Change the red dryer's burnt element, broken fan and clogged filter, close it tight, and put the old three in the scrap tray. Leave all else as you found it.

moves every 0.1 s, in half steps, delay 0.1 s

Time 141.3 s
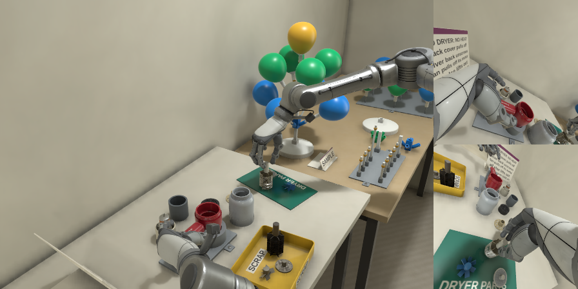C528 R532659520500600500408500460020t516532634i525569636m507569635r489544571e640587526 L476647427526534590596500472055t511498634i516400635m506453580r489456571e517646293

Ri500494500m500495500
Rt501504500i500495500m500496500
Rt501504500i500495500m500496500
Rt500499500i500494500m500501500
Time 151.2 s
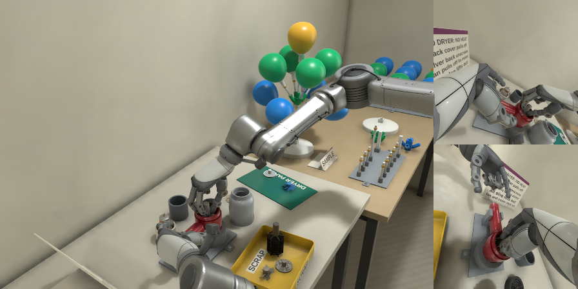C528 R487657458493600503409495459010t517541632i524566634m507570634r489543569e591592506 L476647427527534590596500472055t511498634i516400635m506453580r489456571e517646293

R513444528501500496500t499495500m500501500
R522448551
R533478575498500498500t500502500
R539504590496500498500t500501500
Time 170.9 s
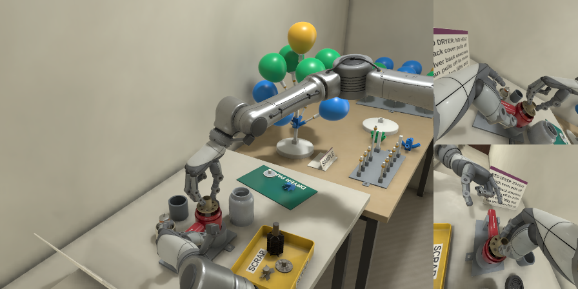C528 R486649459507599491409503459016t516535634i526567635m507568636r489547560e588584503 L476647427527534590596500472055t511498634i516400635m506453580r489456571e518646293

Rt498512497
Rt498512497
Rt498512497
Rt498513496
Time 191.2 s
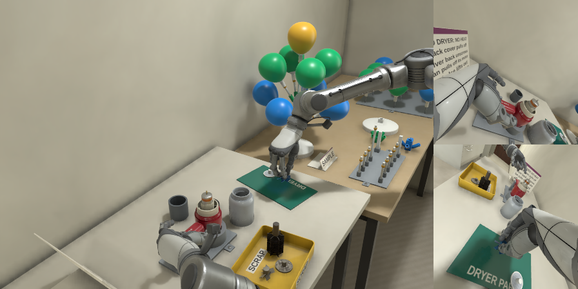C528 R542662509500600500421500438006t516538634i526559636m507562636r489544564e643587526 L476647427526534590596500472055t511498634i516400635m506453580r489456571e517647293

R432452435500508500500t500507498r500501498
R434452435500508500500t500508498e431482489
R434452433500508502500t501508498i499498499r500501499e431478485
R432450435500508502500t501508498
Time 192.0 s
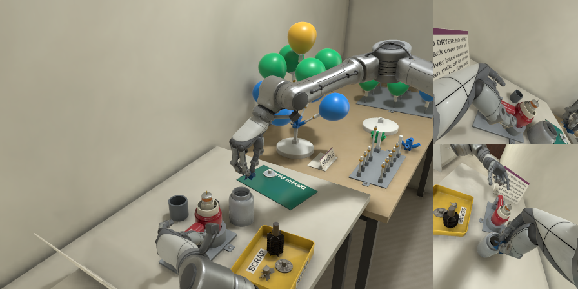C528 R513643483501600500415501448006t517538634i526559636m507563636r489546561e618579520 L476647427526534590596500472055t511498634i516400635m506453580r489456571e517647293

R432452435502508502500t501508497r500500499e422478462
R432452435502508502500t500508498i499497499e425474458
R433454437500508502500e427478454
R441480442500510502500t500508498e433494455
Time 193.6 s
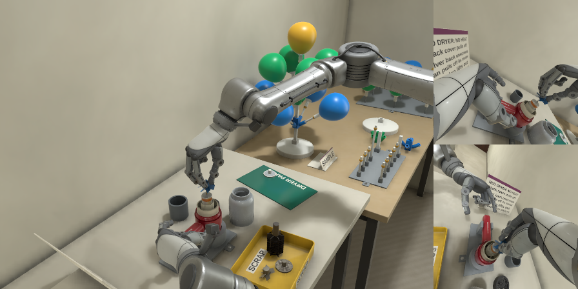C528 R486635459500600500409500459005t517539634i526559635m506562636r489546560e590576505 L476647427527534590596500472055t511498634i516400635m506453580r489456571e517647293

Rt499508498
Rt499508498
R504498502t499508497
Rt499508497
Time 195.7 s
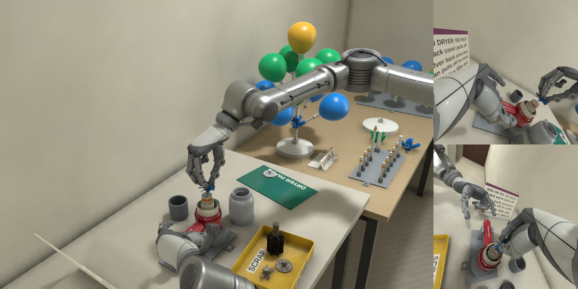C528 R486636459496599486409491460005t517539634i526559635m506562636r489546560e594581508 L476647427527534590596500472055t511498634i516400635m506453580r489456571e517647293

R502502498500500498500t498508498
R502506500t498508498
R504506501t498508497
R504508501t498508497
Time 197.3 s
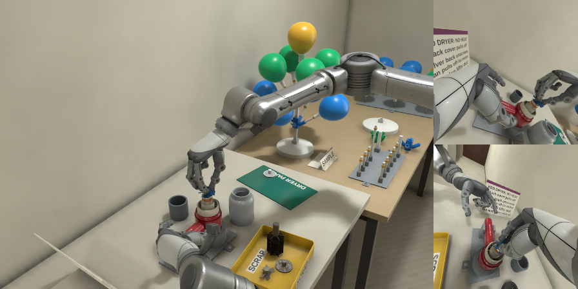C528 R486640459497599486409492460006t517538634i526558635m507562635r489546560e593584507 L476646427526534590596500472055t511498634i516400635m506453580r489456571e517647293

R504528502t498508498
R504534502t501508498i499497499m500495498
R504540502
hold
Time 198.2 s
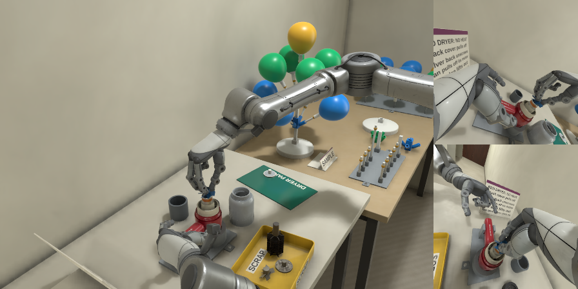C528 R486640459496599486409491460006t517539634i526559635m507563635r489546560e593584507 L476647427526534590596500472055t511498634i516400635m506453580r489456571e517647293

R504496501502500498500t500499500
R504494501t500499500i500502500m500501500
R504492501t500498500i500502500m500502500
R504478501t499494500i500507500m500506500r500499501
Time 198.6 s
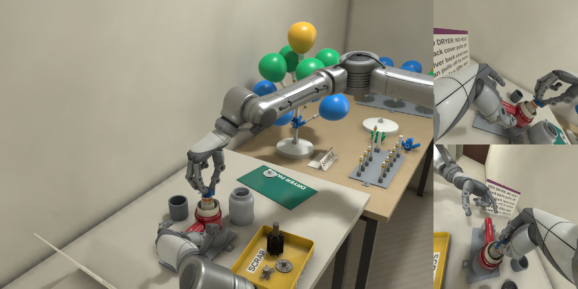C528 R486640459498599487409493460009t516537634i526560635m507564635r489546560e593583507 L476647427527534590596500472055t511498634i516400635m506453580r489456571e517647293

R502462502500504500500t499491500i500512500m500509500r500498505
R490456515502516498500t498489500i500514500m500510500r500497507
R476460529504526497500t498489500i500513501m500510500r500498507e486468486
R460484547504532497500t498489500i500512501m500510500r500500506e477478479
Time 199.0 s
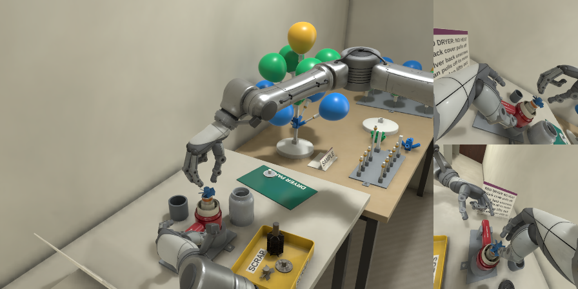C528 R484633461498599488406494467031t515526634i526573635m507574635r489543566e592577506 L476646427526534590596500472055t511498634i516400635m506453580r489456571e517647293

R445504564506534499500t498489500i500511500m500511500r500500504
R440516571506534499500t498489500i500511500m500511500
R441522569506534499500t498489500i500511500m500511500
R450534560506534499500t499493500
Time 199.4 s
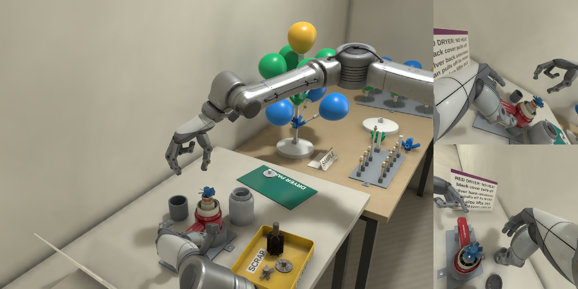C528 R472634475498600492400497491059t512513634i526588636m507588635r489543571e584578500 L476647427526534590596500472055t511498634i516400635m506453580r489456571e517647293

R459546549506534499500t500497500
R471562537506534497500
R481574524506534497500e467540461
R491582511508532499500e474542466
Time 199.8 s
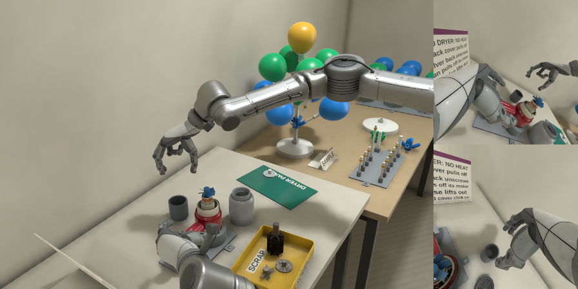C528 R464645485500600496401500516069t512508634i526593636m507593635r489543571e577585493 L476647427526534590596500472055t511498634i516400635m506453580r489456571e517647293

R500582502506530501500
R504568499504522501500
R504548499504514499500
R504522499
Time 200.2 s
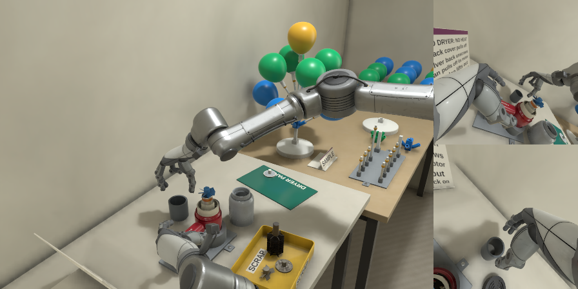C528 R463660486500600499406500535069t512508634i526593636m507593635r489543571e574593488 L476647427526534590596500472055t511498634i516400635m506453580r489456571e518646293

hold
hold
R504498501
hold
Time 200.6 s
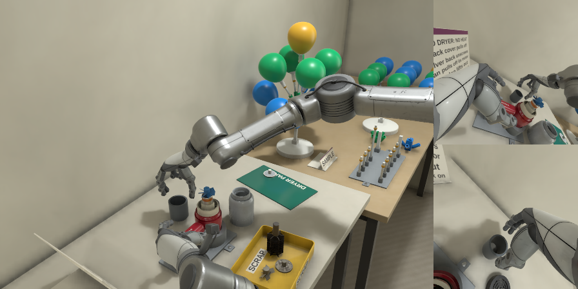C528 R463662486500600500407500536069t512508634i526593636m507593635r489543571e574594488 L476647427527534590596500472055t511498634i516400635m506453580r489456571e518646293

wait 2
R504508499
R504518497
R502524498
R502526500
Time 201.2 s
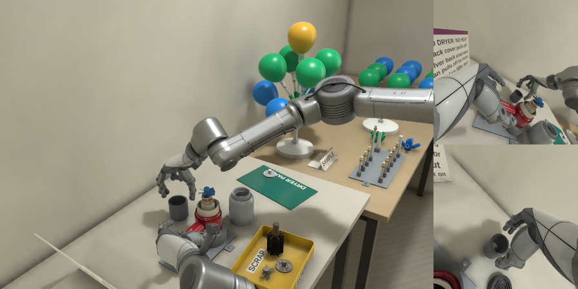C528 R463664485501600500407500536069t512508634i526593636m507593635r489543571e574595488 L476647427527534590596500472055t511498634i516400635m506453580r489456571e518646293

R504526499
R504520499500500502500
R504510501
hold
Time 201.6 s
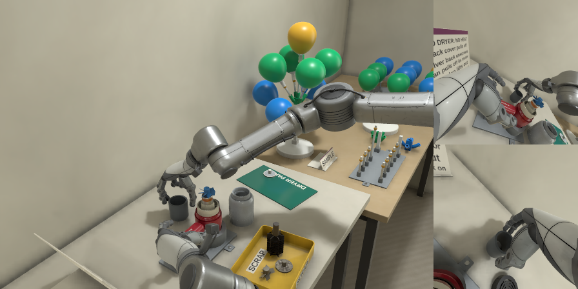C528 R463670485500600500407500536069t512508634i526593636m507593635r489543571e574599486 L476647427527534590596500472055t511498634i516400635m506453580r489456571e518646293

hold
hold
Rt501504500i500497500m500496500
Rt501507500i500494500m500493500
Rt502510500i500491500m500490500
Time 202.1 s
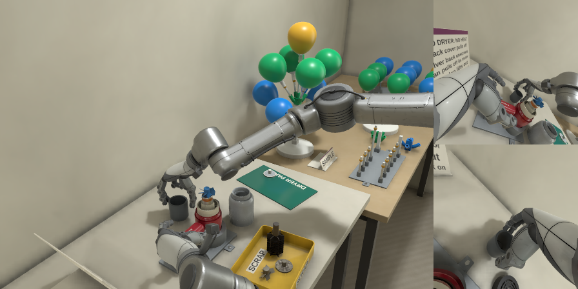C528 R463671485500600500407500536062t512511634i526591636m507590635r489543571e574599486 L476647427527534590596500472055t511498634i516400635m506453580r489456571e518646293

Rt502511500i500489500m500490500
Rt502510500i500489500
Rt500503500i500500499m500498500
Rt501512498i499498499m500496498r500501498
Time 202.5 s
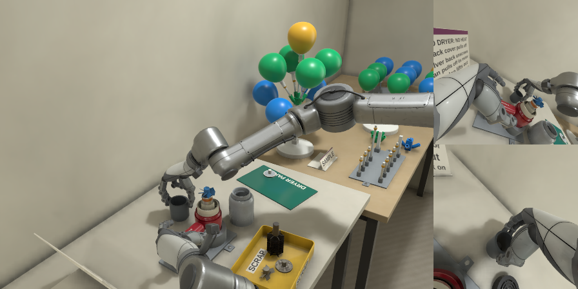C528 R463670485500600500407500536052t513515634i526583636m507584636r489543571e574599486 L476647427527534590596500472055t511498634i516400635m506453580r489456571e518646293

Rt501520497i499494499m500492498r500500497
R504488499t501520496i499492499m499491497r500500497
R504470499500498500500t501520496i499488498m499488497r500500497
R504446501500492500500t501520496m500487497r500500497
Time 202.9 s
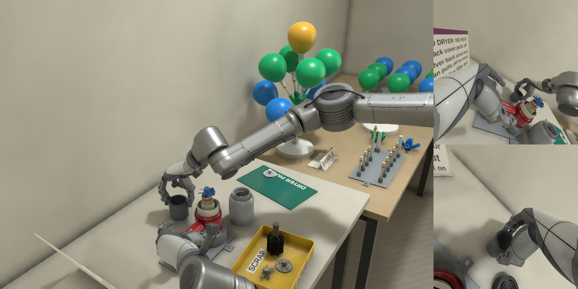C528 R463668485500600500407500536050t513518634i526584635m506584635r489544568e574598487 L476647427527534590596500472055t511498634i516400635m506453580r489456571e518646293

R504424501500482500500t501520497i499489499r500500497e502452512
R504406501500476500500t501521497m500489498r500501497e504440515
R504398501500474500500t501521497r500501497e503438510
R504396499498474500500t501522496r500501497
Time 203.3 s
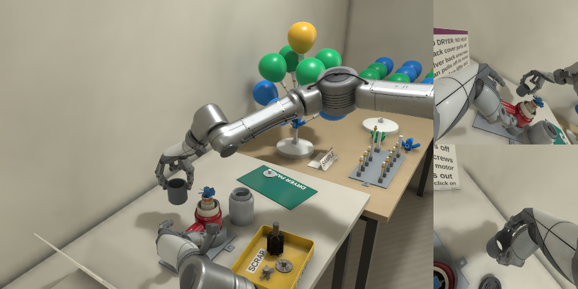C528 R463650485500600501402500521050t513517634i526584635m507584635r489544564e576586491 L476647427527534590596500472055t511498634i516400635m506453580r489456571e518646293

R504394499498472500500t501522496r500501497
R513402490500470498500t501521496m500489497
R527406475500468500500t501521496r500501499
R544424455498468500500t501521496r500501499
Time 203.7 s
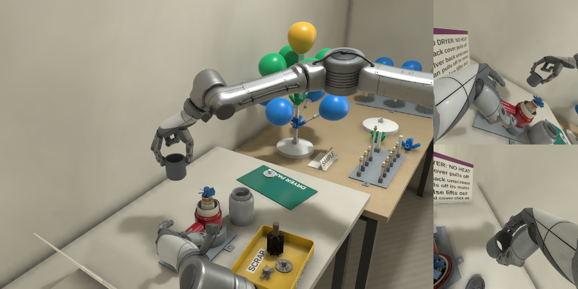C528 R465629483500600501400500498050t513517634i526584636m507584635r489546561e579575495 L476647427527534590596500472055t511498634i516400635m506453580r489456571e518646293

R560448441498470500500t501521496e531466528
R567468430500470500500t501521496
R570480426500472498500t501521496
R567496430498472498500t501521496
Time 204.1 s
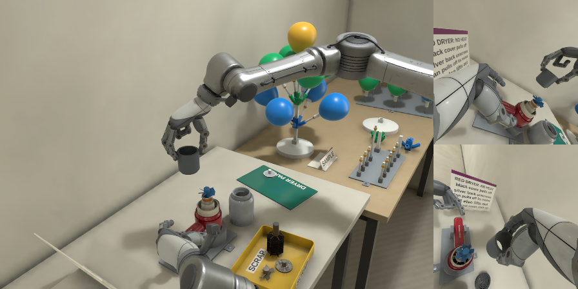C528 R478620469499600501403499476050t513517634i526584636m507584635r489546560e588568502 L476646427527534590596500472055t511498634i516400635m506453580r489456571e518646293

R558514439498472498500t501521496
R542530457498476498500t501521496
R521536478498486498500t501521496
R509530495498494498500t501521496
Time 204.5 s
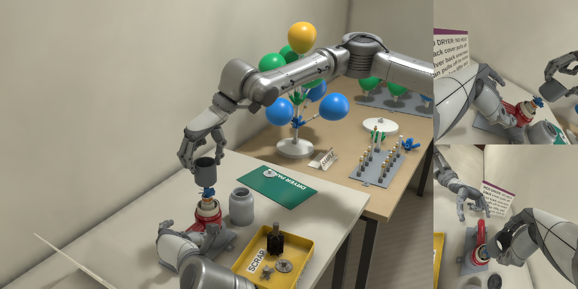C528 R486625459500600501408500460050t513517634i526584636m507584635r489546560e591571505 L476647427527534590596500472055t511498634i516400635m506453580r489456571e518646293

Rt501521496
R504502501498500500500t501521496
Rt501521496e498496498
Rt501521496
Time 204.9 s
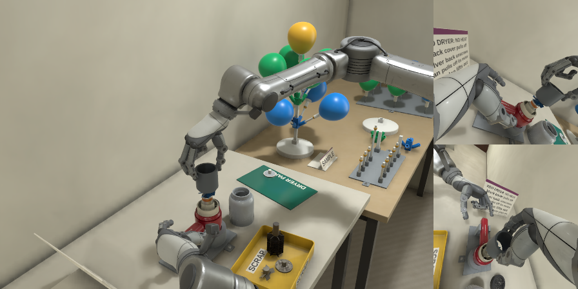C528 R486628459500600500408500460050t513517634i526584636m507584635r489546560e591572505 L476647427527534590596500472055t511498634i516400635m506453580r489456571e518646293

Rt501521496
Rt501521496
Rt501521496
Rt501521496
R502500498502500502500t501521496
R500504498504500502500t501521496
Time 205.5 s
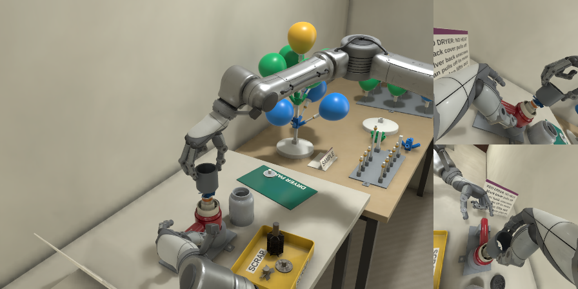C528 R486628459500600500408500460050t513517634i526584636m507584635r489546560e591572505 L476647427527534590596500472055t511498634i516400635m506453580r489456571e518646293

R502508498504500501500t501521496
R502510500502500500500t501521496
R502510500t501521496
R504510501t501521496
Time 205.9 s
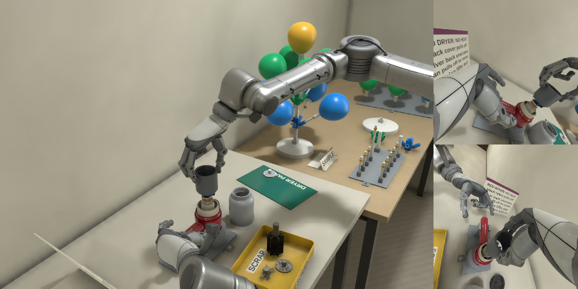C528 R486629459500600502408501460050t513517634i526584636m507584635r489546560e590572505 L476647427527534590596500472055t511498634i516400635m506453580r489456571e518646293

R504510501t501521496
R504510501t501521496
R504510501t501521496
R504510499t501521496
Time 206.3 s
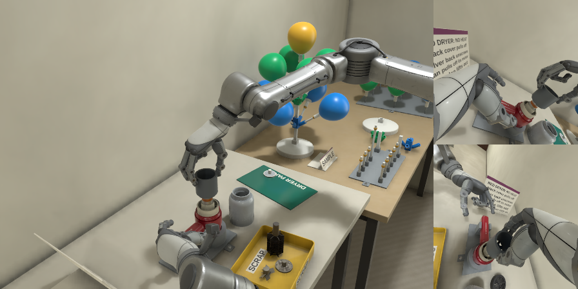C528 R486632459500600502408500460050t513517634i526584636m507584635r489546560e590574505 L476647427527534590596500472055t511498634i516400635m506453580r489456571e518646293

R502510500t501521496
R502508500t501521496
R504508501t501521496
R504510501t501521496
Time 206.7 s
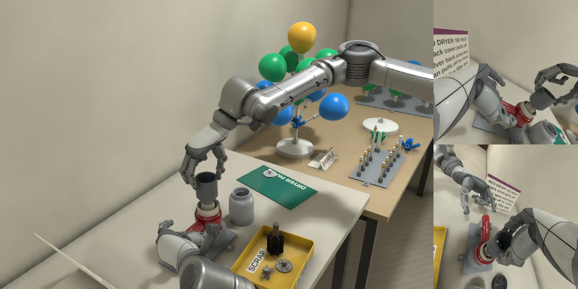C528 R486635459499600502408500460050t513517634i526584636m507584635r489546560e590576505 L476647427527534590596500472055t511498634i516400635m506453580r489456571e518646293

R504510501t501521496
R504510501t501521496
R504510501t501521496
R502510500t501521496
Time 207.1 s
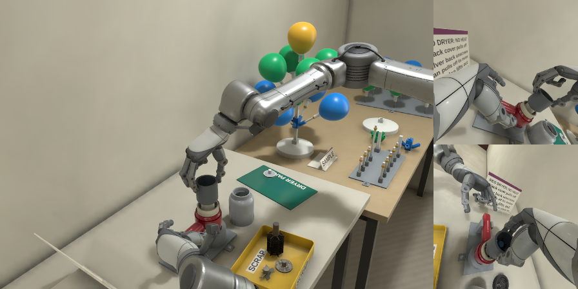C528 R486637459499600502408500460050t513517634i526584636m507584635r489546560e590577505 L476647427527534590596500472055t511498634i516400635m506453580r489456571e518646293

R502508500t501521496
R504508501t501521496
R504508501t501521496
R504510501t501521496
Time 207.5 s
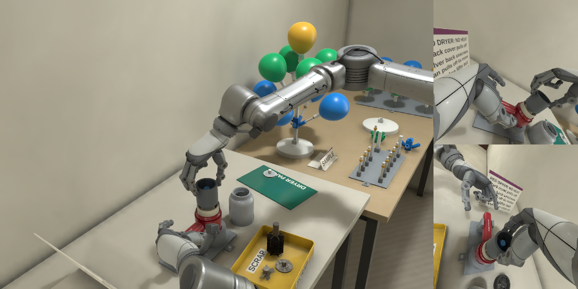C528 R486639459500600502408500460050t513517634i526584636m507584635r489546560e590579505 L476647427527534590596500472055t511498634i516400635m506453580r489456571e518646293

R504510501t501521496
R502508498t501521496
R502512500t501521496
Rt501521496
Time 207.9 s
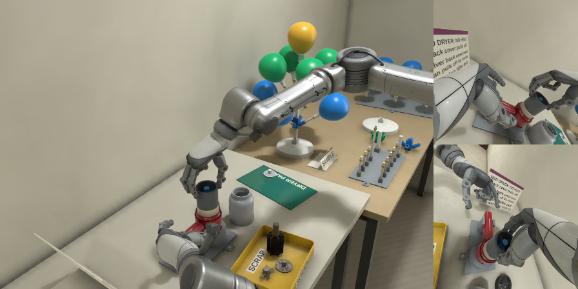C528 R486641459499600502408500460050t513517634i526584636m507583635r489546560e589580505 L476646427526534590596500472055t511498634i516400635m506453580r489456571e518646293

Rt501521497
Rt501521497
Rt501521497
Rt501521497
R504504502496500499500t501521497
R503498504490500499500t501521497
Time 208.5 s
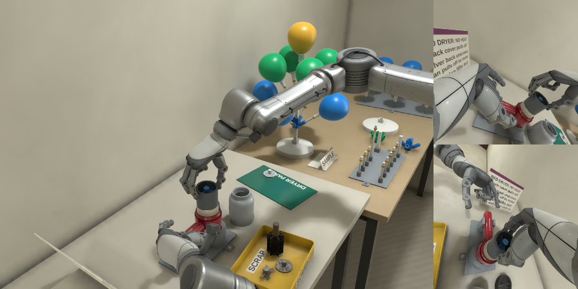C528 R486642459499600502408500460050t513517634i526583636m507583635r489546560e589580505 L476647427526534590596500472055t511498634i516400635m506453580r489456571e518646293

R503494506488500498500t501522497
R501492506488500498500t501522496
R501492504490500499500t501522496
R504494502496500499500t501522496
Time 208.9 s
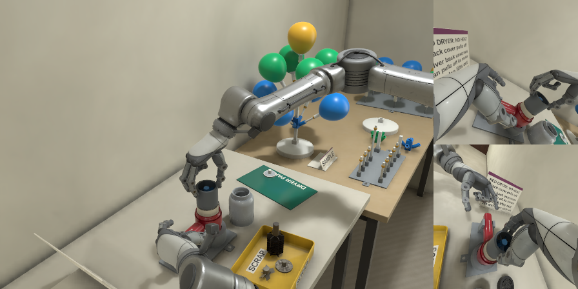C528 R486641460501600494408499460050t513517634i526583636m507583635r489546560e590581505 L476647427527534590596500472055t511498634i516400635m506453580r489456571e518646293

Rt501522496
Rt501522496
Rt501522496
Rt501522496
Rt501522496i498490498
Rt501522496
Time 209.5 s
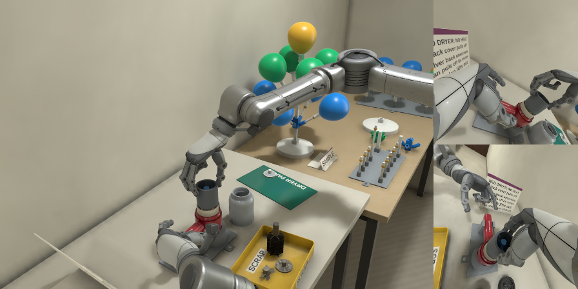C528 R486640460501600494408499460050t513517634i526583636m507583635r489546560e590581506 L476647427527534590596500472055t511498634i516400635m506453580r489456571e518646293

Rt501522496
R502498498506500501500t501522496
R502498496512500502500t501522496e489482491
R503502494510500501500t501522496
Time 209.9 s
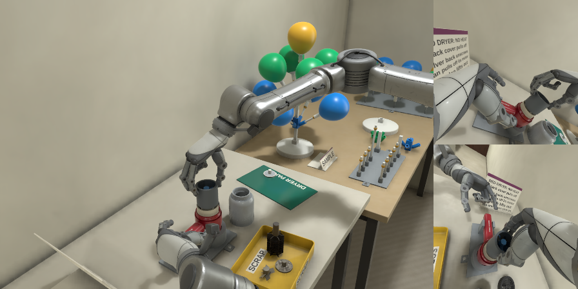C528 R486640460501600495408499460050t513517634i526583635m507583635r489546560e590581505 L476647427527534590596500472055t511498634i516400635m506453580r489456571e518646293

R502506498t501522496
R504510501502500500500t501522496
R504510502t501522496
R504506501t501522496
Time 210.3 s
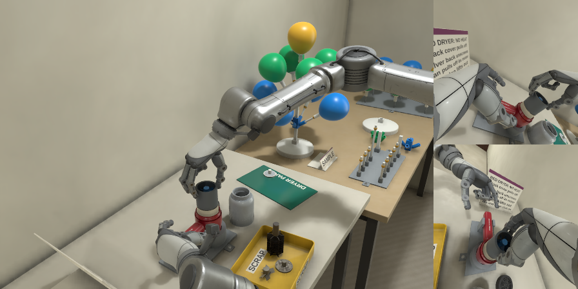C528 R486642460501600500408501460050t513517634i526583635m507583635r489546560e589579504 L476647427527534590596500472055t511498634i516400635m506453580r489456571e518646293

Rt500522496m500490498
Rt500522496
Rt500522496
R502498500t500522496
Rt500522496
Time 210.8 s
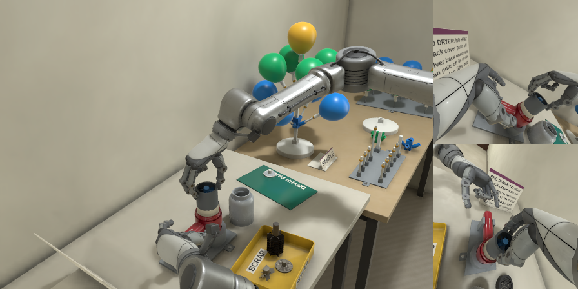C528 R486642460501600500408501460050t513517634i526583635m507583635r489546560e589579504 L476647427527534590596500472055t511498634i516400635m506453580r489456571e518646293

Rt500522496
Rt500522496
Rt500521496i499491499
Rt500510499i499496500m500495499
Rt500499500i499500500m500500501
Ri500501500m500501500
R504500501
Rt500500499i500501500m500501500
Rt500499500i500502500m500502500
Rt499495500i500505500m500506500r500499501
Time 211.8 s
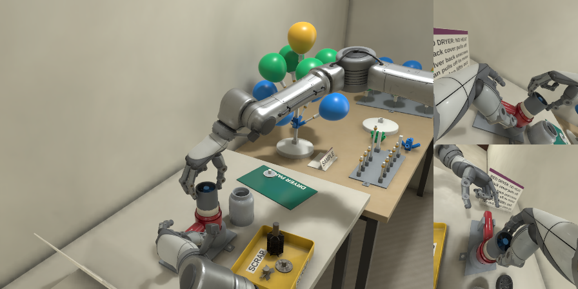C528 R486642460501600500408501460055t513514634i526586635m507586636r489546560e589579504 L476647427527534590596500472055t511498634i516400635m506453580r489456571e518646293

Rt499492500i500508500m500508500r500498505
Rt499493500i500508500m500508500r500499507
Rr500500507
Rr500499506
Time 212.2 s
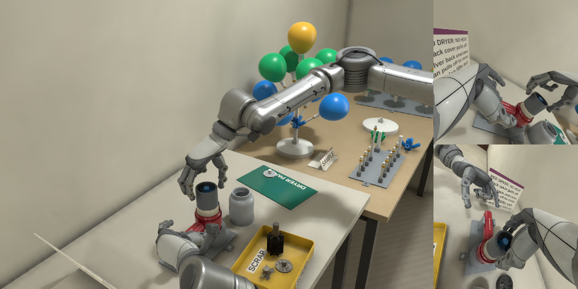C528 R486642460501600500408501460072t511506634i526595635m507595636r489545567e589579504 L476647427527534590596500472055t511498634i516400635m506453580r489456571e518646293

Ri500501500
R504488501r500499503
R504472501
R506454501500492500500
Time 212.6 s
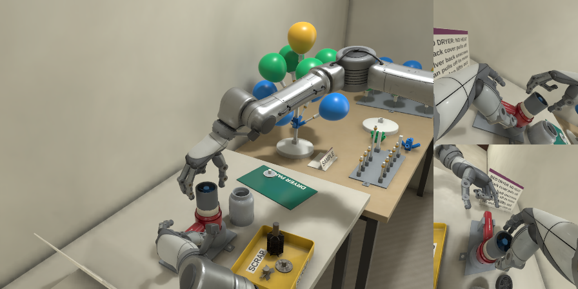C528 R486641460501600500408501460073t511506634i526595635m507595636r489544571e589579505 L476647427527534590596500472055t511498634i516400635m506453580r489456571e518646293

R509440505500482500500
R520444517500474500500
R535460529500468500500
R549484541498466500500
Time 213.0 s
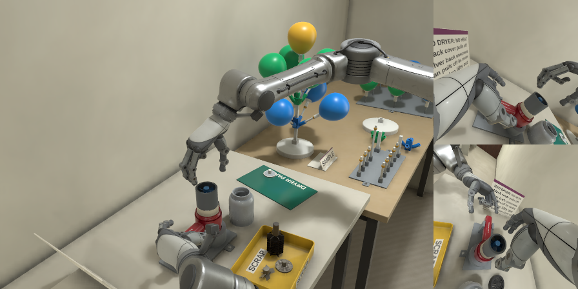C528 R489629463500600501417501444073t511506634i526595635m507595636r489544571e593574507 L476647427527534590596500472055t511498634i516400635m506453580r489456571e518646293

R562504552498466500500
R567520557500466500500e544524532
R564528555500464500500
R555538545500464498500
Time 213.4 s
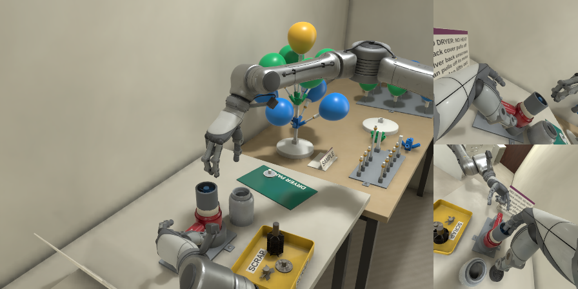C528 R501632473499600500432500427073t511506634i526595635m507595636r489544571e600577512 L476646427527534590596500472055t511498634i516400635m506453580r489456571e518646293

R544550536500466498500
R531560526500466498500
R522570517500466498500
R513564508500474500500
